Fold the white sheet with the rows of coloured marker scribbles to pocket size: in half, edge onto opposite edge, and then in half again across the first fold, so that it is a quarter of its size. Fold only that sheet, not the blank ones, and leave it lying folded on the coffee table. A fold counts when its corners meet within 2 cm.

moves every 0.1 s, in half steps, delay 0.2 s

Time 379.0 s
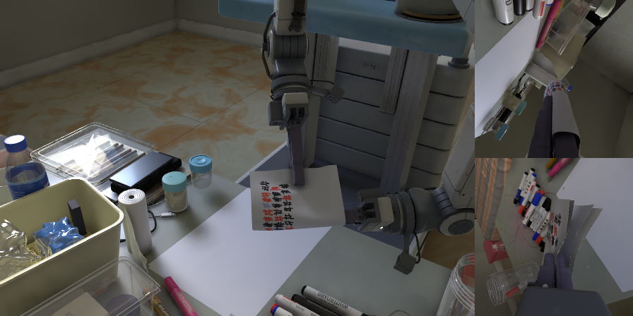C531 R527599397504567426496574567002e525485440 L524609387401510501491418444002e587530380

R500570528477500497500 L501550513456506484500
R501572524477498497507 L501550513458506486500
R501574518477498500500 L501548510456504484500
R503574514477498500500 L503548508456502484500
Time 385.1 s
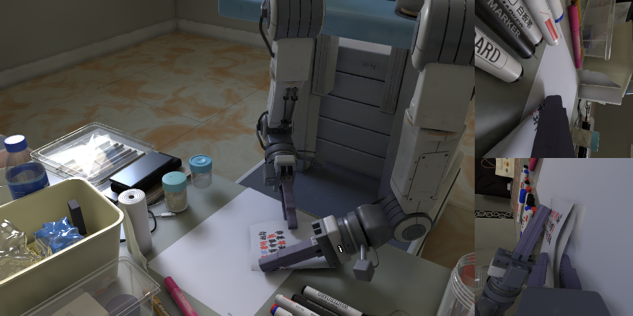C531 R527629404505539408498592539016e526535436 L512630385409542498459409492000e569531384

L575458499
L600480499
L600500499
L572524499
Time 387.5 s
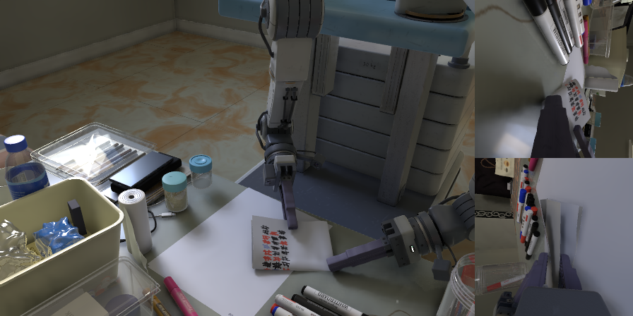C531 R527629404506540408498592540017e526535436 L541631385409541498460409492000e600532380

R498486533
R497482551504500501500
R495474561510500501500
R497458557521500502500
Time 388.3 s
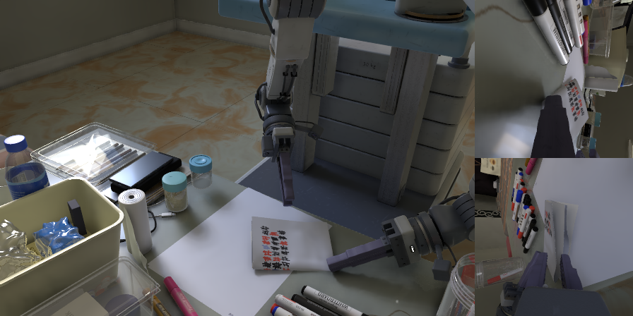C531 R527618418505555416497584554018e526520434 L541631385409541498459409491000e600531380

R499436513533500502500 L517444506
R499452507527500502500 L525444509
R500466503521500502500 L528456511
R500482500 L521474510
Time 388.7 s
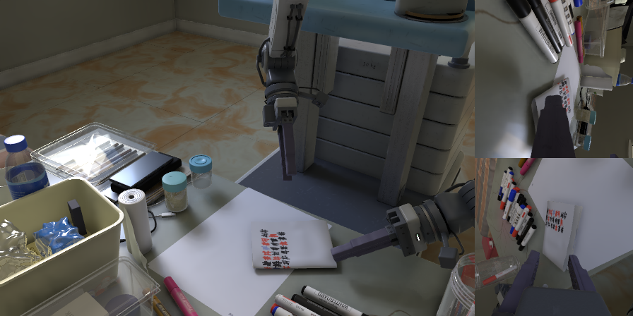C531 R527606420504570429496571570040e526494437 L544623386409542498458410492000e602523379

R500492500
R500498500503500500500
hold
R500500500
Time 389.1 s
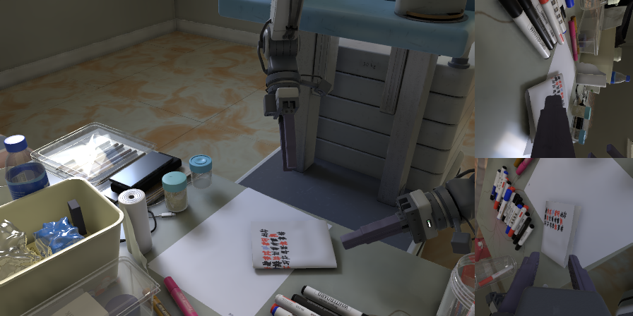C531 R527604420504574433495567574040e526487440 L546620387409542498458410492000e605520379

hold
L494500514
L489500540
L481508561
L478518569
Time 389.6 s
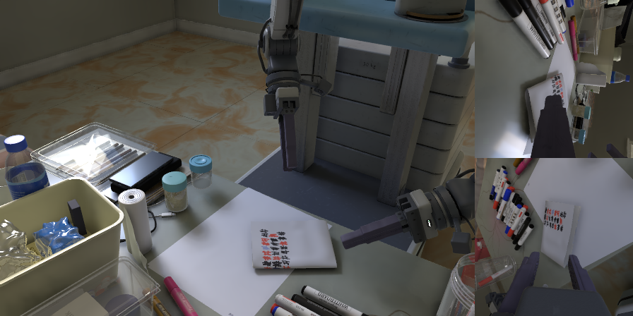C531 R527604420504574433495567574040e526487440 L546620388409542498458409492000e605520379

L481532558
L490546538
L496552518
L499552507
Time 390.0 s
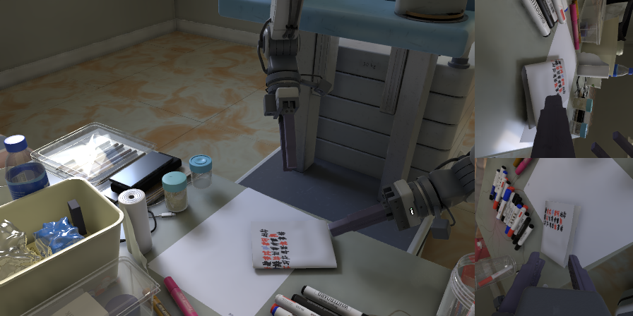C531 R527604420504574433495567574040e526487440 L542623399409542498458409492000e602527380

L499540501
L500524500
L500494500
L501466501
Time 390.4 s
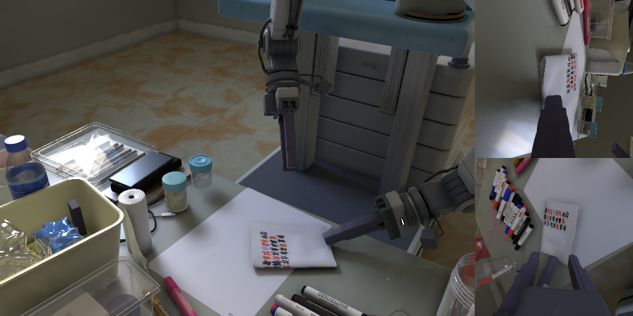C531 R527604420504574433495567574040e526487440 L542631400409541498459409492000e602534381

L501450516
L500452542
L500482551
L500516540
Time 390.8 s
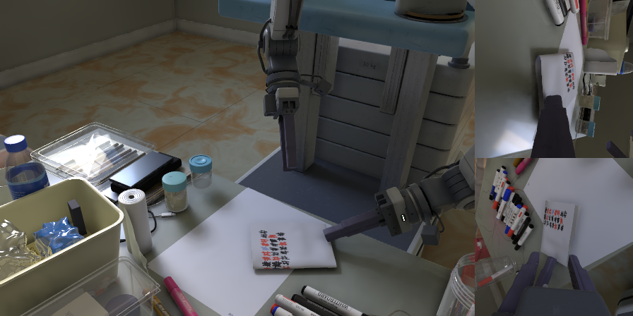C531 R527604420504574433495567574040e526487440 L542626402409542498458409492000e602529380

L500540520
L499548507
L499538501
L500522500
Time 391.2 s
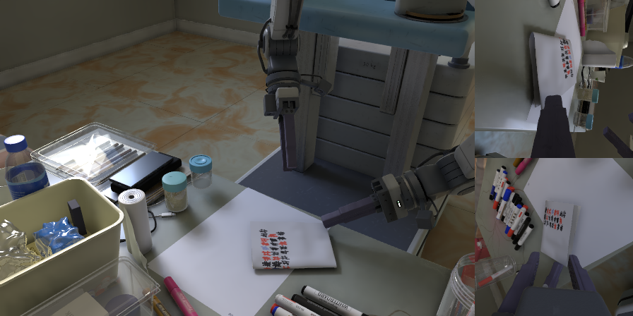C531 R527604420504574433495567574040e526487440 L542628408409542498458409492000e603535381

L500498500
L501478499
L511454497
L528434492
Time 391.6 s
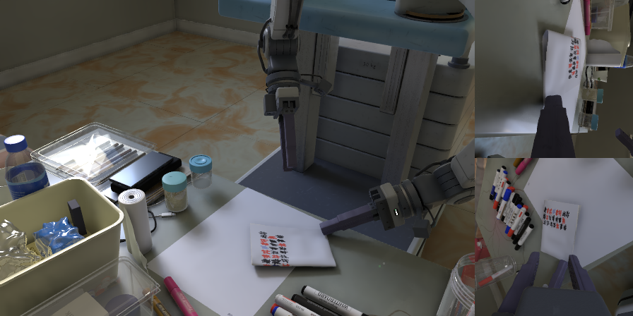C531 R527604420504574433495567574040e526487440 L542631408409541498459409492000e603536381

L535440490
L527462493
L511484497
hold
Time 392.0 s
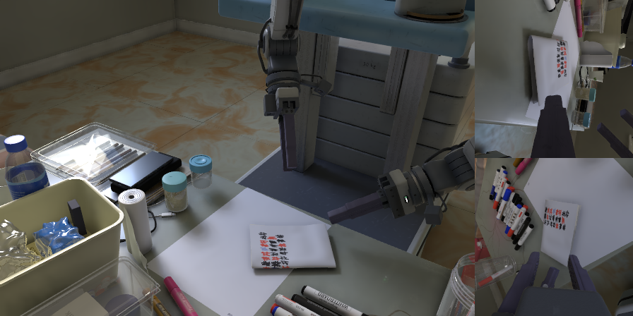C531 R527604420504574433495567574040e525487440 L546621407409542498458410492000e610526380

hold
hold
hold
L518478490500500500520
L540454480500500500540
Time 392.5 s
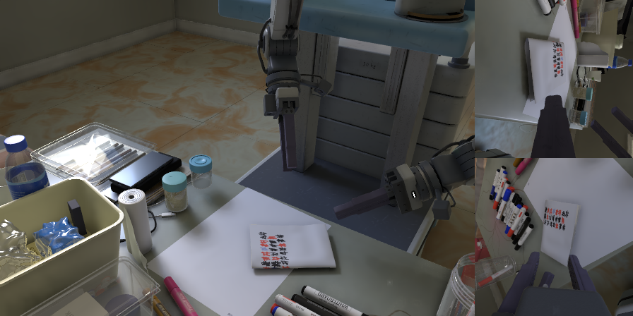C531 R527604420504574433495567574040e525487440 L547620406409542498458409492000e610525380

L557440472
L560442475
L550454479
L537466486
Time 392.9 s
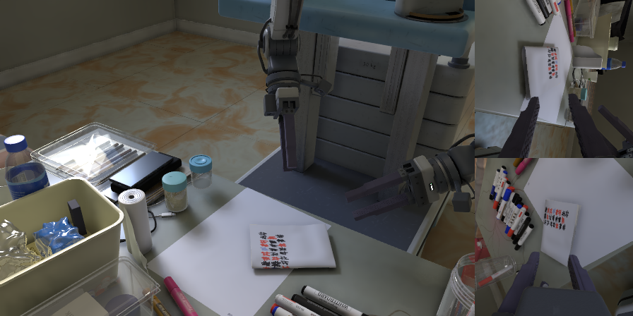C531 R527604420504574433495567574040e526487440 L555612402409542498458410492040e620515383

L521480493
hold
hold
hold
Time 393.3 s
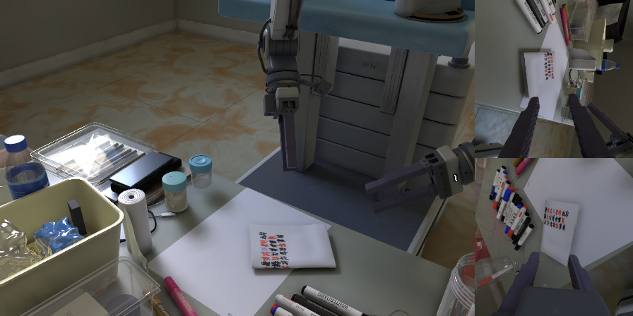C531 R527604420504574433495567574040e525487440 L560607401409542498458410492040e625509385

hold
hold
hold
hold
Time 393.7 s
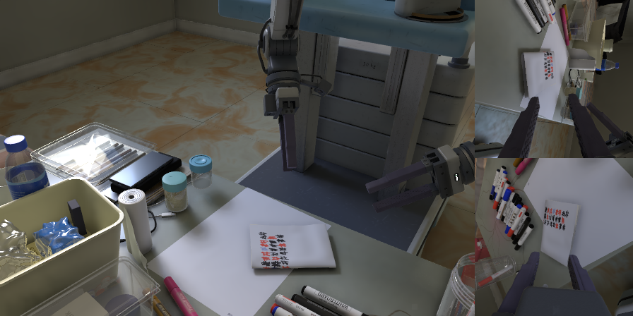C531 R527604420504574433495567574040e526487440 L560607401409542498458409492040e625509385

hold
hold
hold
hold
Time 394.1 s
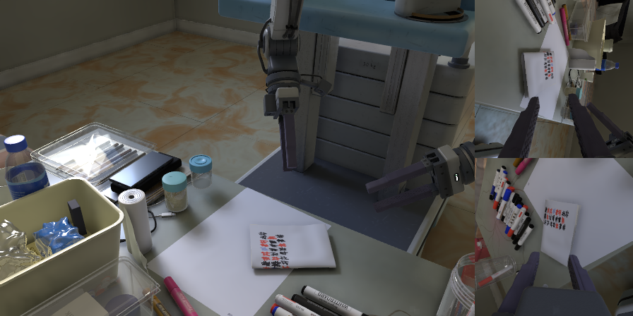C531 R527604420504574433495567574040e526487440 L560607401409542498458409492040e625509385

done
